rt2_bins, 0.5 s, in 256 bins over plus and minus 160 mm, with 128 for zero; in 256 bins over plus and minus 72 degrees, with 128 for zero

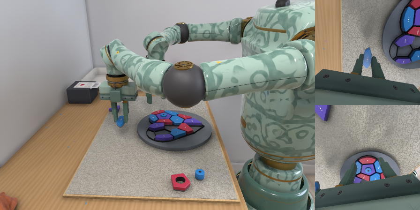R 477 -96 95, 0 0 -100, -72 -69 0, 62. L 584 82 97, 0 0 -100, -100 6 0, 22. Base. Camera 427 756 454, 5 -91 -41, -100 -5 -1

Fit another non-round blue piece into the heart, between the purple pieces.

0 156 88 128 127 128 89 111 107 125 127 128 128 50 255 128 128 128
